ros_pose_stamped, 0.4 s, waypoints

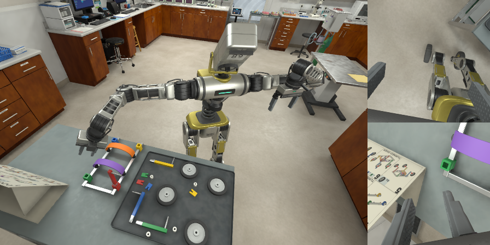R 241 -706 248, -9 -51 -85, -4 86 -51, 38. L 268 241 387, 0 0 -100, 0 -100 0, 110. Base. Camera 802 -430 883, -71 22 -67, 25 97 5
right_pose: {position: {x: 0.2407, y: -0.7064, z: 0.2475}, orientation: {x: 0.008, y: -0.962, z: 0.267, w: 0.049}}
right_gripper: {position: 0.0378}
left_pose: {position: {x: 0.2676, y: 0.2406, z: 0.3874}, orientation: {x: 1.000, y: 0.001, z: 0.000, w: 0.001}}
left_gripper: {position: 0.1100}
base: {forward: 0.0000, left: 0.0000, turn_left: 0.000}

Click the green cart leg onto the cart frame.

right_pose: {position: {x: 0.2419, y: -0.7054, z: 0.2470}, orientation: {x: 0.009, y: -0.962, z: 0.267, w: 0.049}}
left_pose: {position: {x: 0.2672, y: 0.2410, z: 0.3876}, orientation: {x: 1.000, y: 0.001, z: 0.000, w: 0.001}}
base: {forward: 0.0000, left: 0.0000, turn_left: 0.076}
